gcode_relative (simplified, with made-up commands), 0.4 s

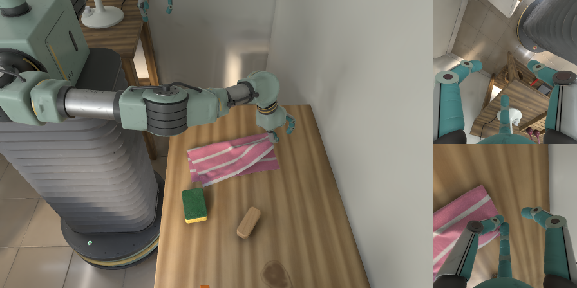R 711 -100 882, 33 8 -94, 67 -72 17, 24, tips 0 -11 148, 35 21 147, -7 4 147. L 299 323 1094, 0 0 -100, -42 -91 0, 89, tips 0 53 147, 45 -26 147, -46 -27 147. Camera 503 -720 1602, 1 63 -77, 100 -2 0

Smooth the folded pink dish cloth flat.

T1 G91 G1 X2.7 Y-25.8 Z-26.4 A-0.1 B0.1 C-3.1 S9.0
T2 G91 G1 X0.0 Y0.0 Z0.0 A0.0 B0.0 C0.0 S89.7
